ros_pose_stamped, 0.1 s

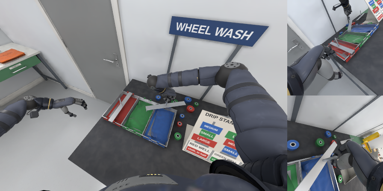R 517 -234 163, -15 -9 -98, 23 -97 6, 0, tips 16 37 124, 16 58 125, 7 45 63, -10 43 56, -22 42 51. L 504 342 167, -10 -34 -93, -50 83 -25, 60, tips 15 -9 124, 21 -84 125, 4 -84 125, -13 -84 122, -27 -86 109. Base. Head -8 50. Camera 127 -11 711, 64 -9 -77, -14 -99 0
right_pose: {position: {x: 0.5173, y: -0.2338, z: 0.1632}, orientation: {x: 0.990, y: 0.112, z: -0.080, w: 0.039}}
right_gripper: {position: 0.0000}
right_thumb: {thumb_x: 0.0161, thumb_y: 0.0368, thumb_z: 0.1241}
right_index: {index_x: 0.0163, index_y: 0.0576, index_z: 0.1254}
right_middle: {middle_x: 0.0066, middle_y: 0.0447, middle_z: 0.0627}
right_ring: {ring_x: -0.0102, ring_y: 0.0430, ring_z: 0.0559}
right_little: {little_x: -0.0218, little_y: 0.0416, little_z: 0.0511}
left_pose: {position: {x: 0.5037, y: 0.3423, z: 0.1665}, orientation: {x: 0.249, y: -0.951, z: 0.155, w: 0.095}}
left_gripper: {position: 0.0601}
left_thumb: {thumb_x: 0.0146, thumb_y: -0.0090, thumb_z: 0.1240}
left_index: {index_x: 0.0213, index_y: -0.0842, index_z: 0.1250}
left_middle: {middle_x: 0.0043, middle_y: -0.0840, middle_z: 0.1252}
left_ring: {ring_x: -0.0127, ring_y: -0.0844, ring_z: 0.1217}
left_little: {little_x: -0.0271, little_y: -0.0864, little_z: 0.1087}
base: {forward: 0.0000, left: 0.0000, turn_left: 0.000}
head: {pan: -0.138, tilt: 0.873}

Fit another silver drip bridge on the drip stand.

right_pose: {position: {x: 0.5201, y: -0.2171, z: 0.1640}, orientation: {x: 0.984, y: 0.154, z: -0.074, w: 0.043}}
right_thumb: {thumb_x: 0.0169, thumb_y: 0.0497, thumb_z: 0.1194}
right_index: {index_x: 0.0180, index_y: 0.0447, index_z: 0.1204}
right_middle: {middle_x: 0.0066, middle_y: 0.0447, middle_z: 0.0626}
right_ring: {ring_x: -0.0103, ring_y: 0.0433, ring_z: 0.0556}
right_little: {little_x: -0.0214, little_y: 0.0416, little_z: 0.0511}
left_pose: {position: {x: 0.5037, y: 0.3425, z: 0.1665}, orientation: {x: 0.249, y: -0.951, z: 0.155, w: 0.095}}
left_gripper: {position: 0.0596}
left_thumb: {thumb_x: 0.0146, thumb_y: -0.0091, thumb_z: 0.1240}
left_index: {index_x: 0.0213, index_y: -0.0843, index_z: 0.1249}
left_middle: {middle_x: 0.0044, middle_y: -0.0841, middle_z: 0.1252}
left_ring: {ring_x: -0.0126, ring_y: -0.0838, ring_z: 0.1217}
left_little: {little_x: -0.0271, little_y: -0.0856, little_z: 0.1093}
base: {forward: 0.0002, left: 0.0000, turn_left: 0.000}
